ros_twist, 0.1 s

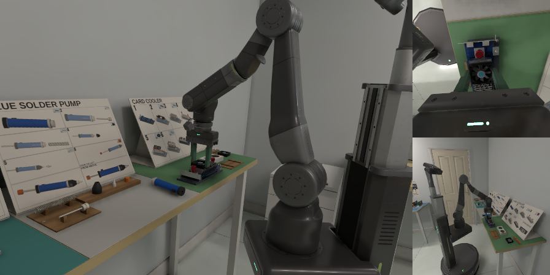R 316 -292 63, 0 0 -100, 84 -55 0, 49. Base. Camera 382 706 360, -8 -98 -20, -100 6 8

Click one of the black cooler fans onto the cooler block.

twist: {linear: {x: 0.000, y: 0.000, z: 0.000}, angular: {x: 0.00, y: 0.00, z: 0.00}}
gripper: {position: 0.060}
cmd_vel: {linear: {x: 0.000, y: 0.000}, angular: {z: 0.00}}
